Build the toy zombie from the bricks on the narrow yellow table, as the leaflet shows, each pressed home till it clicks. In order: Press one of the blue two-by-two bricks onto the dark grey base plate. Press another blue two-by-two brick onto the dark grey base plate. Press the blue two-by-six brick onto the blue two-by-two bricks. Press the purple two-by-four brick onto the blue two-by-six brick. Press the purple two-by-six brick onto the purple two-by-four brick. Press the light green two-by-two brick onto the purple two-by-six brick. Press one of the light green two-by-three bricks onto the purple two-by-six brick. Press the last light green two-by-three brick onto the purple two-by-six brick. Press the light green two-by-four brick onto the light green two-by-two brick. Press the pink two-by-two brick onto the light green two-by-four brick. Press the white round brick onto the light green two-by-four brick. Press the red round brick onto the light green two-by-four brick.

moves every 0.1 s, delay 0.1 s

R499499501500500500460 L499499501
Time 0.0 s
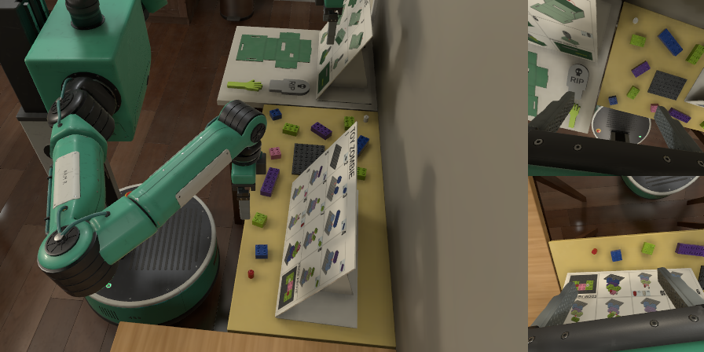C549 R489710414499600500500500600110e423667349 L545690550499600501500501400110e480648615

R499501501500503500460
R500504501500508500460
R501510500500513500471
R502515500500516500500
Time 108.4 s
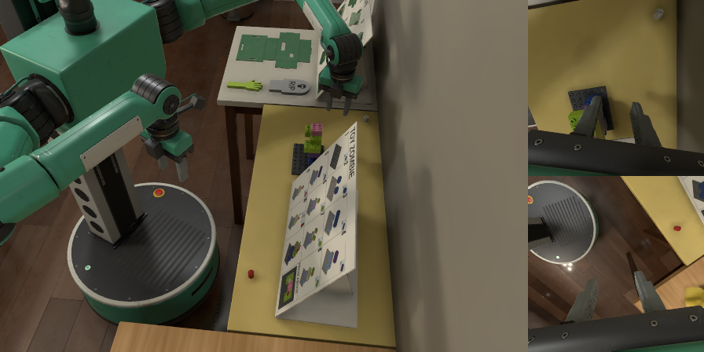C549 R448702425500600501580501440051e387647353 L554734515503600506589500454041e515667595

L534526536504520497500e497509508
L534527535503520497500
L534527536503519497500
L534527535503519496500
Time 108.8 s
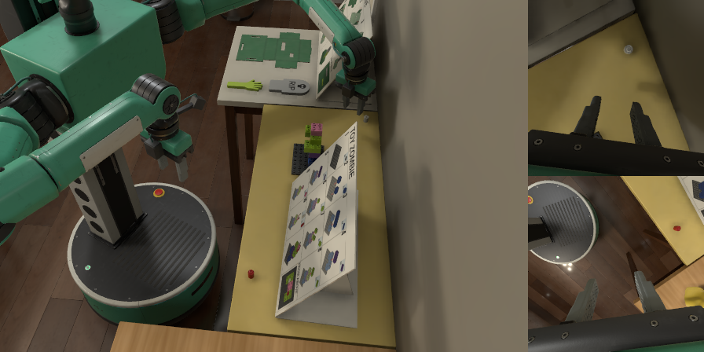C549 R448702425500600501580501440051e387647353 L569746530509599509572500430041e513671600

L531523531503519496500
L526519526502519496500
L518513518502518496500
L512508512501514497500
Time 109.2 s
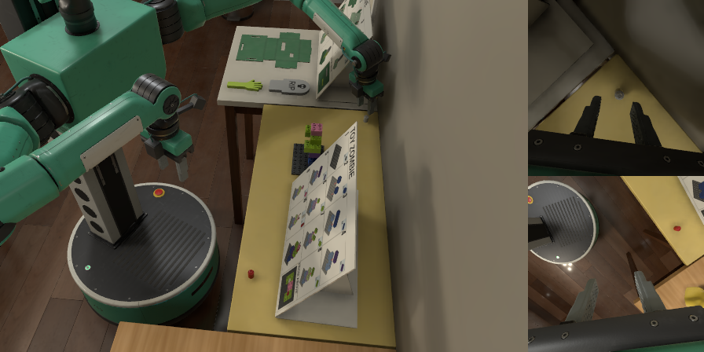C549 R448702425500600501580501440051e387647353 L582756543516598509550500413041e512675603

L505503505501508498500
hold
hold
L499498500
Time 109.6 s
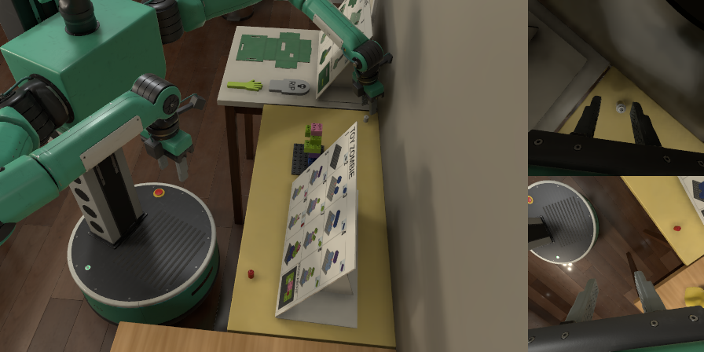C549 R448702425500600501580501440051e387647353 L584758545519598509541500409041e511677604

L499499500
L498507498
L497515495
L498518496
L499514499e503502494
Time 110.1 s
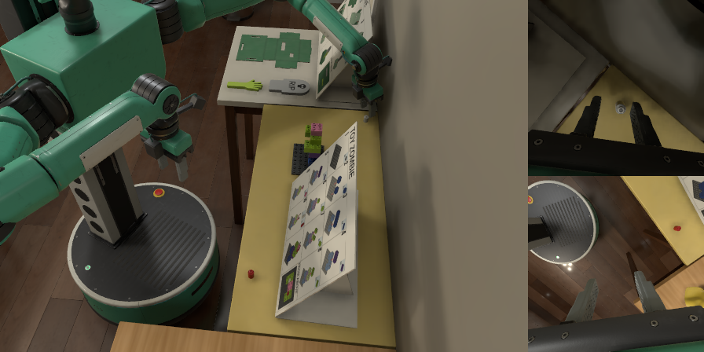C549 R448702425500600501580501440051e387647353 L583761544519598509541500409041e512678603

L498507500
L498501499
hold
hold
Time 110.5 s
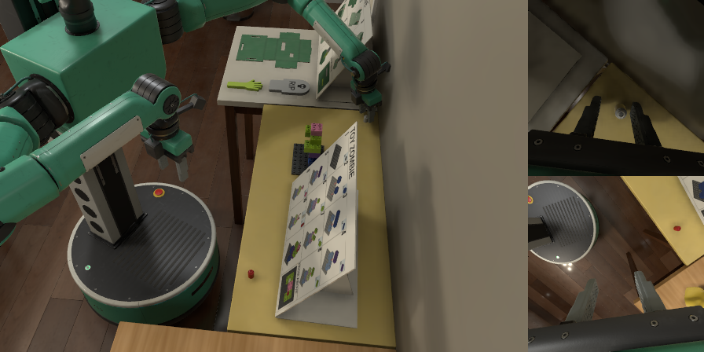C549 R448702425500600501580501440051e387647353 L583765544519598509541500409041e513678602

hold
hold
hold
L499498499
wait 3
L499499500500500500460
